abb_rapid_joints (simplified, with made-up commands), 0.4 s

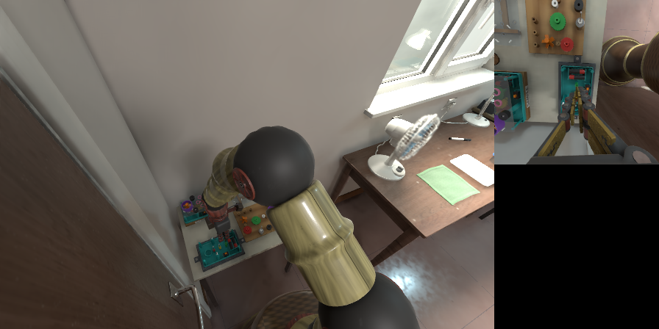R joints -27 10 37 105 -1 28 -81, 441 212 129, -1 -1 -100, -95 -32 1, 3. Torso joints 265. Camera 53 182 976, 66 -12 -74, -17 -99 0
MoveAbsJ [-27.3,10.3,37.4,105.0,-0.6,27.7,-80.9], v10, fine, tool0;
g_MoveTo 3.3;
Set_torso [265.5];

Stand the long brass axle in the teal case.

MoveAbsJ [-27.2,10.8,37.8,104.9,0.0,26.7,-81.5], v20, fine, tool0;
g_MoveTo 0.0;
